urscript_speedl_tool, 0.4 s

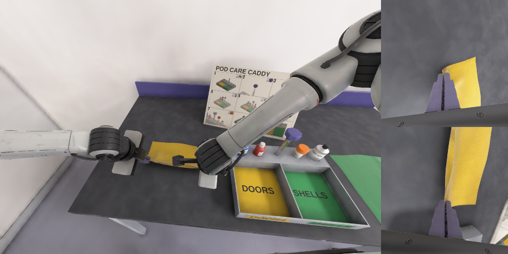R 63 492 254, 6 93 37, 16 -38 91, 2. L -179 493 292, 6 93 37, 15 -38 91, 2. Base. Head -5 46. Camera 533, 0 72 69, 100 0 0

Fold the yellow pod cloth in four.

speedl(in_tool([0.000, -0.080, 0.011, 0.04, -0.01, 0.00]), a=5) # right
rq_move(255) # right
speedl(in_tool([0.001, -0.080, 0.012, 0.06, 0.00, 0.00]), a=5) # left
rq_move(255) # left
set_base([0.000, 0.000, 0.000])
set_head([0.00, 0.00])
